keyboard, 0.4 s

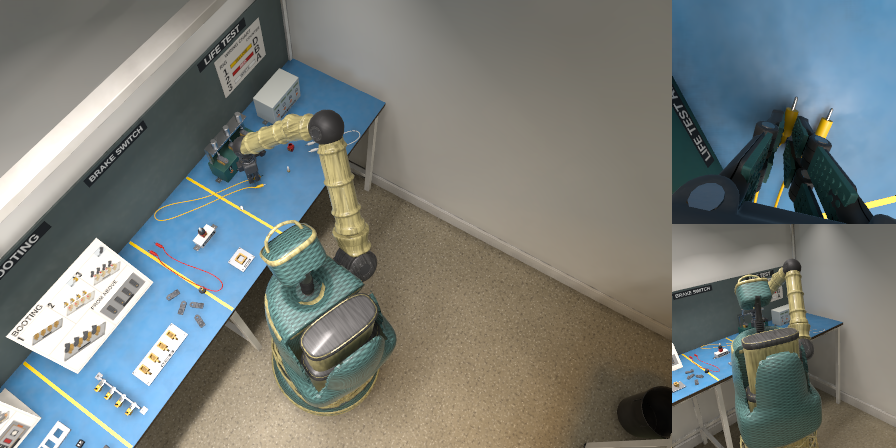R -386 1819 1095, 0 100 0, 39 0 -92, 12. Base. Camera 1847, -1 90 43, 100 1 0

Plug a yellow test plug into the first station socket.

> r17 q14 x11
